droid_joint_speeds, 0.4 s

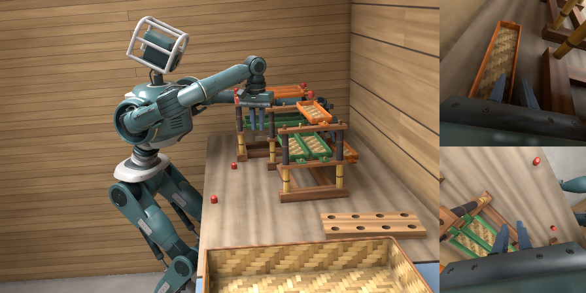R joints 113 29 -90 73 -73 106 -44, 521 -170 1041, 0 0 -100, -100 0 0, 18. L joints 78 41 -85 28 141 -74 -89, 650 363 825, 36 -69 -62, -89 -46 0, 28. Torso joints 275. Base. Camera 1064 -1577 1478, -42 85 -31, 90 42 -8

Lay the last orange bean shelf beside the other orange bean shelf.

[0.00, 0.00, 0.00, 0.00, 0.00, 0.00, 0.00, 0.84, -0.02, -0.02, 0.01, -0.04, 0.00, -0.01, -0.02, 0.74, 0.000, 0.000, 0.000, 0.000]
